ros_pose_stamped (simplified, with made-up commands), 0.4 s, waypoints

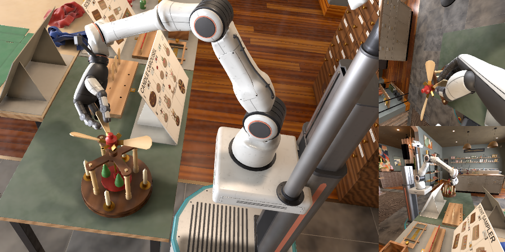R 567 68 266, -62 74 -26, 64 29 -71, 12, tips 23 51 177, 31 86 177, 5 82 175, -14 57 94, -30 56 85. Base. Camera 286 770 1059, 1 -68 -74, -99 -10 9
pose: {position: {x: 0.5669, y: 0.0679, z: 0.2657}, orientation: {x: -0.597, y: -0.522, z: -0.016, w: 0.609}}
gripper: {position: 0.0116}
thumb: {thumb_x: 0.0227, thumb_y: 0.0511, thumb_z: 0.1766}
index: {index_x: 0.0308, index_y: 0.0858, index_z: 0.1769}
middle: {middle_x: 0.0054, middle_y: 0.0822, middle_z: 0.1752}
ring: {ring_x: -0.0141, ring_y: 0.0571, ring_z: 0.0938}
little: {little_x: -0.0304, little_y: 0.0557, little_z: 0.0849}
base: {forward: 0.0000, left: 0.0000, turn_left: 0.000}

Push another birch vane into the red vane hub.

pose: {position: {x: 0.5693, y: 0.0642, z: 0.2677}, orientation: {x: -0.597, y: -0.522, z: -0.016, w: 0.609}}
gripper: {position: 0.0233}
thumb: {thumb_x: 0.0222, thumb_y: 0.0442, thumb_z: 0.1765}
index: {index_x: 0.0330, index_y: 0.0885, index_z: 0.1781}
middle: {middle_x: 0.0080, middle_y: 0.0882, middle_z: 0.1773}
ring: {ring_x: -0.0136, ring_y: 0.0566, ring_z: 0.0933}
little: {little_x: -0.0301, little_y: 0.0549, little_z: 0.0840}
base: {forward: 0.0002, left: -0.0001, turn_left: 0.000}
